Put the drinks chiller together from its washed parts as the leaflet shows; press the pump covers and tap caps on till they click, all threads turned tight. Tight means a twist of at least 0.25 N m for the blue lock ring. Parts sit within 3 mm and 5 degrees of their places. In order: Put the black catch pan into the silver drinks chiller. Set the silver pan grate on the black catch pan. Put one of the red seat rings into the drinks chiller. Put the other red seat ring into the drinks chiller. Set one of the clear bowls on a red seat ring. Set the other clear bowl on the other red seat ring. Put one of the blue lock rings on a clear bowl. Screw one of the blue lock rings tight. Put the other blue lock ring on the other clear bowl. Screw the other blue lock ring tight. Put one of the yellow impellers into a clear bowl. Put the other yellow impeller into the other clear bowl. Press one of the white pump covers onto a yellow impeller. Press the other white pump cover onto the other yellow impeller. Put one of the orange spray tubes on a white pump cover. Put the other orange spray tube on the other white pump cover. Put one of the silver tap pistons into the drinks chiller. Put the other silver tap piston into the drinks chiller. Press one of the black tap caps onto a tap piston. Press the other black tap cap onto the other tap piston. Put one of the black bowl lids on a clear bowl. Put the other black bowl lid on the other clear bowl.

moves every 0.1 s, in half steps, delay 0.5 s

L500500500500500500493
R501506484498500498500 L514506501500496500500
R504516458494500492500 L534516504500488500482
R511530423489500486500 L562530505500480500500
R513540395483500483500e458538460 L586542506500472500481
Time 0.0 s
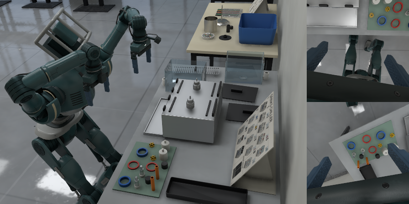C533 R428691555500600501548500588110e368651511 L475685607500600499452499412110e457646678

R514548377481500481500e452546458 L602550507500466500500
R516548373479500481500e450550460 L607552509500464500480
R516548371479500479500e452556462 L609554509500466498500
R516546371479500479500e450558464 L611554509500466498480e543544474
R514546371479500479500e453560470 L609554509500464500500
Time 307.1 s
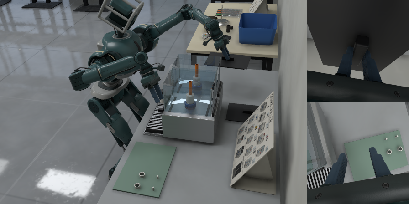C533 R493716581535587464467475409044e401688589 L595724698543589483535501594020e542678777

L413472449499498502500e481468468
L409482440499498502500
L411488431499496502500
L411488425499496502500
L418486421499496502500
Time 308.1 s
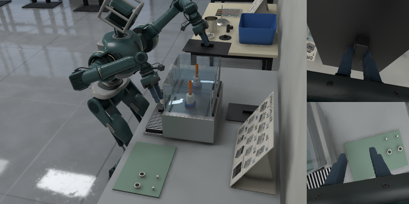C533 R493716581535587464467475409044e401688589 L560694677541590483531504595020e532659760

L496528493
hold
hold
hold
L500506500498498501500
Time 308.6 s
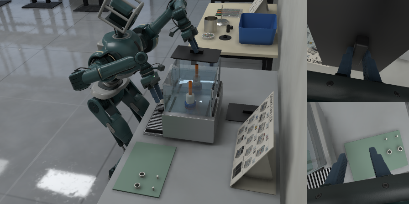C533 R493717581535587464467475409044e401688589 L545695659540590483529506595020e526656742

L499514498
L499518498
L500516500
L505508503
L510502506
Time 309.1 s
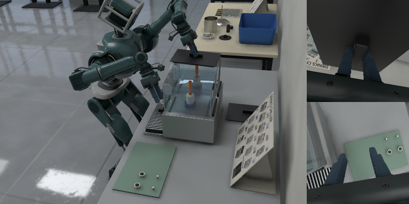C533 R493716581535586464467475409044e401688589 L545698658540590482529506595020e527657742

L512498507
L510500506
L507504502503500495500
L504508501506500492500
L504512499506500490500
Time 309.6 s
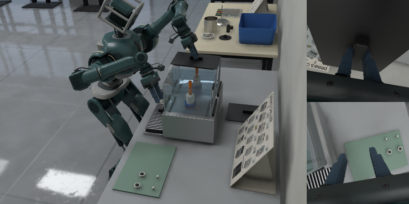C533 R493716581535587464467475409044e401688589 L546702658540590482529507596020e528658742

L502512499506500490500
L499510498
L497506497
L497504497
hold
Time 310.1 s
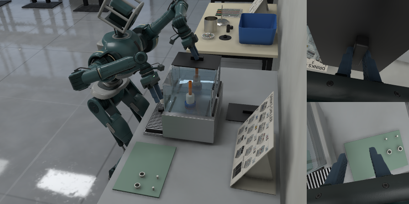C533 R493716581535586464467475409044e401688589 L546704658542590485528503596020e528658742

hold
hold
L500500500
hold
hold
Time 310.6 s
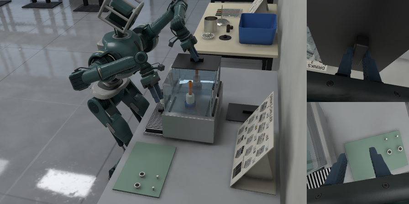C533 R493716581535586464467475409044e402688589 L546705658545588486528501596020e527657740

hold
L500498500
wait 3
L500500500500500500514
L498502499
hold
hold
L500502500
hold
hold
L500496500
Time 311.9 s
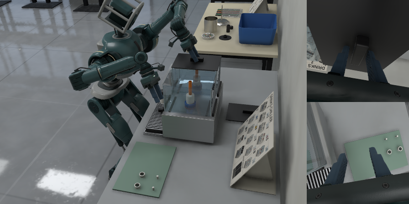C533 R493716581535586464467475409044e401688589 L546705658545588486528501596034e527657740

L500472500
L501448502500502500504
L506440515500504500500
L517448533500506500510
L536466563500508500500
L547486587502512499510
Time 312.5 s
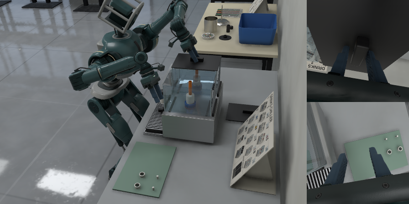C533 R493716581535586464467475409044e401688589 L546705658545588486528501596034e527657740

L558498604502516501500
L562500612501518502512
L563500616501518502500e518534619
L561500616502518501512
L560498614502518501500
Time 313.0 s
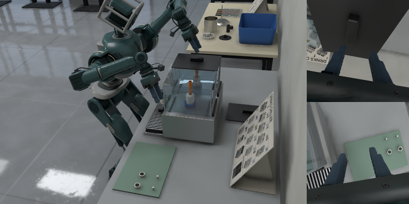C533 R493716581535587464467475409044e401688589 L549693665544588484532501595046e527655748

L563500616502518501512
L560502614502518501500
L557500611502516501507
L548500591502514501500e488534553
L534500565502510499500
